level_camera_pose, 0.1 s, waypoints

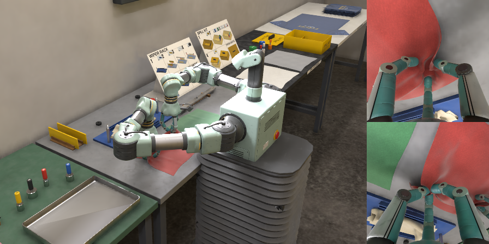R -56 943 1669, 0 100 0, -56 0 -83, 3, tips 0 -3 145, 11 8 142, -10 8 144. L -157 987 1519, -1 100 1, -57 0 -82, 40, tips 0 22 147, 25 -15 147, -29 -16 147. Base. Camera 1822, 0 48 88, 100 0 0
R486736667500600500444500417003t500500500i500500500m500500500 L461747630499600501443500418040t500500500i500500500m500500500 B500500500

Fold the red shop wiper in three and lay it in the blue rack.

R486736667500600500444500417011t500520486i484489488m523484482 L461747629500600500444500417039t500493500i503498500m502501499 B500501500
